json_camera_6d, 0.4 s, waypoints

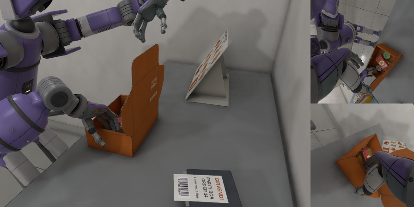R -151 104 715, 44 85 28, 23 -41 89, 50, tips 15 14 125, 21 79 125, 4 80 125, -12 80 122. L -10 -234 775, 5 94 -32, 87 -20 -45, 64, tips 15 -7 124, 21 -87 126, 4 -86 125, -13 -87 122. Base. Camera 1336, 0 -88 -47
{"right": {"position": [-0.151, 0.104, 0.715], "rotation": [-0.870, 0.325, 0.371, 0.225, -0.407, 0.885], "gripper": 0.050, "thumb": [0.015, 0.014, 0.125], "index": [0.021, 0.079, 0.125], "middle": [0.004, 0.080, 0.125], "ring": [-0.012, 0.080, 0.122]}, "left": {"position": [-0.010, -0.234, 0.775], "rotation": [0.494, 0.259, 0.830, 0.868, -0.201, -0.453], "gripper": 0.064, "thumb": [0.015, -0.007, 0.124], "index": [0.021, -0.087, 0.126], "middle": [0.004, -0.086, 0.125], "ring": [-0.013, -0.087, 0.122]}, "base": [0.000, 0.000, 0.000]}

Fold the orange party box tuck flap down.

{"right": {"position": [-0.151, 0.104, 0.716], "rotation": [-0.870, 0.325, 0.371, 0.225, -0.407, 0.885], "gripper": 0.040, "thumb": [0.015, 0.019, 0.125], "index": [0.021, 0.074, 0.125], "middle": [0.004, 0.075, 0.125], "ring": [-0.012, 0.075, 0.122]}, "left": {"position": [-0.010, -0.212, 0.765], "rotation": [0.486, 0.255, 0.836, 0.873, -0.186, -0.450], "gripper": 0.054, "thumb": [0.015, -0.013, 0.124], "index": [0.021, -0.083, 0.126], "middle": [0.004, -0.081, 0.125], "ring": [-0.013, -0.083, 0.122]}, "base": [0.000, 0.000, 0.000]}
